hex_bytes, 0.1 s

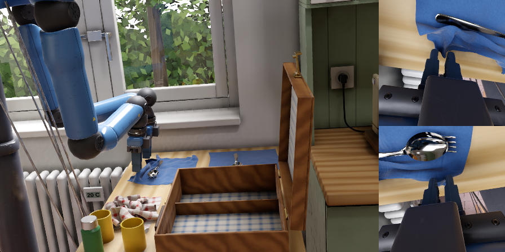R -245 610 1608, -12 99 1, -11 0 -99, 14. L -223 617 1757, -12 99 1, -11 0 -99, 14. Base. Camera 659, -3 28 96, 100 10 0

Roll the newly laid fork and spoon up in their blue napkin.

7F87FE8157FB835802DA27F58008077FE82B804D9A800800800
